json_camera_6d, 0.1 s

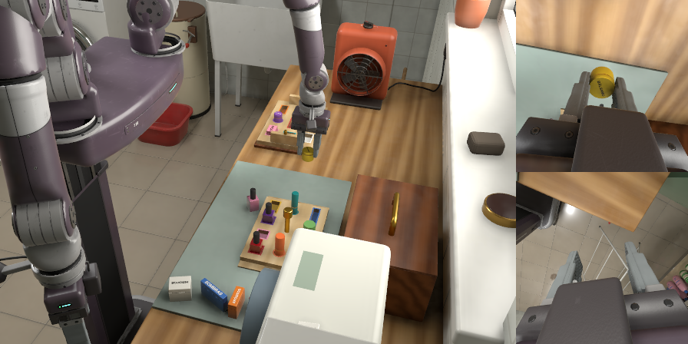R -276 239 782, -1 80 60, 30 57 -76, 60. L 139 -60 1398, -1 81 59, 96 18 -22, 33. Base. Camera 1722, 1 -80 -60
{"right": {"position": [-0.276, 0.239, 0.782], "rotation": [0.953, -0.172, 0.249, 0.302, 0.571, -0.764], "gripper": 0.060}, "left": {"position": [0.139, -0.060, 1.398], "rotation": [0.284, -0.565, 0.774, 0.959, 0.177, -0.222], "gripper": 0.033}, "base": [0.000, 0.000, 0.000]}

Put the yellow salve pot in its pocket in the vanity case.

{"right": {"position": [-0.276, 0.238, 0.782], "rotation": [0.953, -0.170, 0.250, 0.302, 0.569, -0.765], "gripper": 0.060}, "left": {"position": [0.140, -0.100, 1.430], "rotation": [0.283, -0.568, 0.773, 0.959, 0.181, -0.218], "gripper": 0.000}, "base": [0.000, 0.000, 0.000]}
